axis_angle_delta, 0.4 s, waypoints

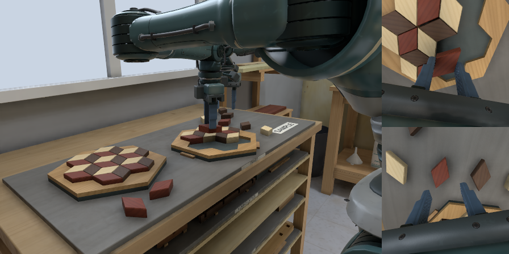R 591 -155 93, -2 -1 -100, -84 -55 2, 51. L 451 43 91, 0 0 -100, -92 39 0, 35. Base. Camera -160 575 314, 77 -58 -28, -61 -80 -2

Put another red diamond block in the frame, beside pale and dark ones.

right position: 1.3 -1.0 -0.9; rotation: -0.25 -0.55 -0.80 1.0
left position: -0.2 -1.5 -0.9; rotation: -0.09 -0.05 0.99 3.9; gripper: 0.0
base: 0.0 0.0 0.0
